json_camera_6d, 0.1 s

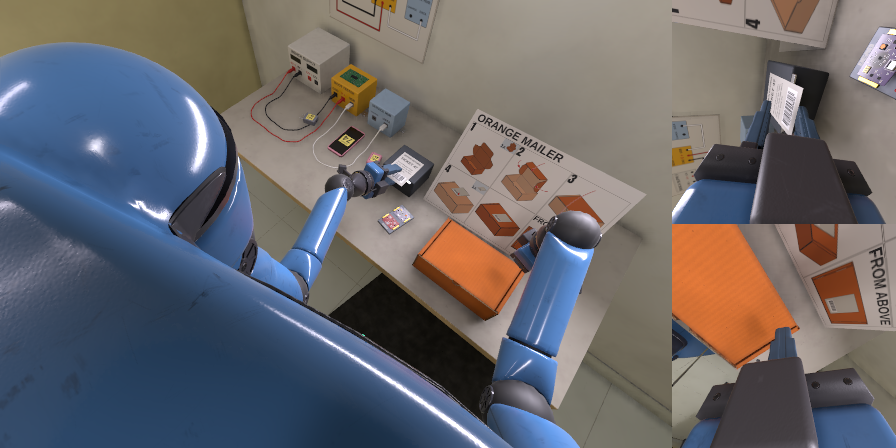R 447 90 768, 14 34 93, 87 -49 5, 0. L 170 -147 954, 72 -26 64, -30 71 63, 37. Base. Camera 1675, 0 -49 -87
{"right": {"position": [0.447, 0.090, 0.768], "rotation": [-0.468, -0.804, 0.365, 0.873, -0.486, 0.049], "gripper": 0.000}, "left": {"position": [0.170, -0.147, 0.954], "rotation": [0.621, 0.652, -0.436, -0.303, 0.712, 0.634], "gripper": 0.037}, "base": [0.000, 0.000, 0.000]}

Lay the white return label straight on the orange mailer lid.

{"right": {"position": [0.447, 0.090, 0.768], "rotation": [-0.469, -0.804, 0.365, 0.873, -0.486, 0.049], "gripper": 0.000}, "left": {"position": [0.170, -0.148, 0.954], "rotation": [0.621, 0.652, -0.436, -0.302, 0.712, 0.634], "gripper": 0.004}, "base": [0.000, 0.000, 0.000]}
